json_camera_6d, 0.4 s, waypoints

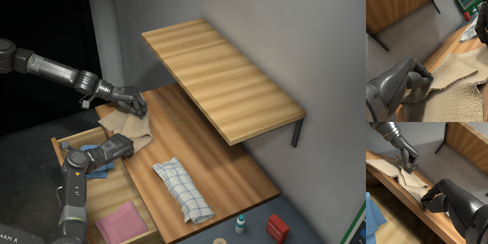R -184 98 1334, 38 34 86, 57 -82 7, 0, tips 15 46 123, 24 48 125, 7 49 125, -10 43 56, -22 42 51. L -153 -26 1461, 52 68 51, -84 30 46, 0, tips 14 -46 125, 24 -47 125, 7 -53 127, -10 -43 56, -22 -42 51. Base. Camera 1771, -1 -73 -68
{"right": {"position": [-0.184, 0.098, 1.334], "rotation": [-0.726, -0.464, 0.508, 0.572, -0.817, 0.072], "gripper": 0.000, "thumb": [0.015, 0.046, 0.123], "index": [0.024, 0.048, 0.125], "middle": [0.007, 0.049, 0.125], "ring": [-0.010, 0.043, 0.056], "little": [-0.022, 0.042, 0.051]}, "left": {"position": [-0.153, -0.026, 1.461], "rotation": [-0.155, 0.667, -0.729, -0.837, 0.302, 0.455], "gripper": 0.000, "thumb": [0.014, -0.046, 0.125], "index": [0.024, -0.047, 0.125], "middle": [0.007, -0.053, 0.127], "ring": [-0.010, -0.043, 0.056], "little": [-0.022, -0.042, 0.051]}, "base": [0.000, 0.000, 0.000]}

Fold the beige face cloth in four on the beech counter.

{"right": {"position": [-0.183, 0.094, 1.332], "rotation": [-0.725, -0.464, 0.509, 0.574, -0.815, 0.076], "gripper": 0.001, "thumb": [0.017, 0.061, 0.115], "index": [0.020, 0.037, 0.119], "middle": [0.005, 0.039, 0.119], "ring": [-0.010, 0.043, 0.056], "little": [-0.022, 0.042, 0.052]}, "left": {"position": [-0.152, -0.025, 1.462], "rotation": [-0.161, 0.669, -0.726, -0.837, 0.297, 0.459], "gripper": 0.000, "thumb": [0.016, -0.058, 0.120], "index": [0.022, -0.041, 0.122], "middle": [0.006, -0.044, 0.122], "ring": [-0.011, -0.043, 0.056], "little": [-0.021, -0.041, 0.051]}, "base": [0.000, 0.000, 0.000]}
